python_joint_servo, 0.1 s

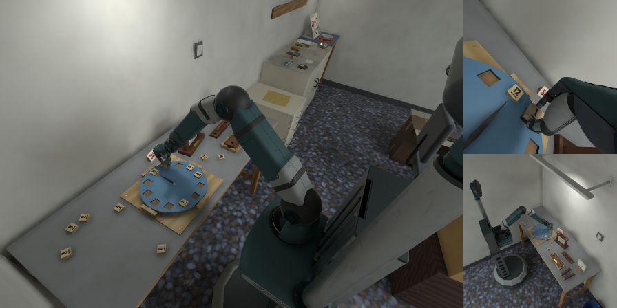R joints 6 46 97 -1 -12, 686 -56 72, 1 -13 -99, 100 6 0, 15, tips 15 24 124, 15 64 126, 7 44 62. Torso joints 650. Base. Camera 70 435 847, 34 -65 -68, -84 -54 9
arm.servo_j([0.101, 0.809, 1.686, -0.011, -0.208])
arm.gripper.move(0.015)
arm.move_thumb(0.015, 0.024, 0.124)
arm.move_index(0.015, 0.064, 0.126)
arm.move_middle(0.007, 0.044, 0.062)
torso.move(0.650)
base.move(0.000, 0.000, 0.000)

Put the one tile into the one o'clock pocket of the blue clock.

arm.servo_j([0.106, 0.815, 1.686, -0.018, -0.210])
arm.gripper.move(0.000)
arm.move_thumb(0.016, 0.033, 0.123)
arm.move_index(0.016, 0.054, 0.123)
arm.move_middle(0.007, 0.045, 0.062)
